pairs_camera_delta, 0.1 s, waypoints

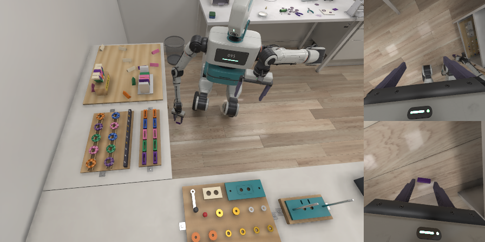R -38 -2 1799, -2 56 83, -92 -33 20, 62. L 379 -142 986, -2 56 83, -98 -19 10, 128. Base. Camera 1532, 2 -56 -83

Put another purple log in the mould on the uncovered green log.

R: position x=+2 y=+14 z=+19 rotation rx=+0.0 ry=-0.5 rz=-0.8 | L: position x=+0 y=+0 z=+0 | base forward=+0 left=+0 turn_left=+0.0
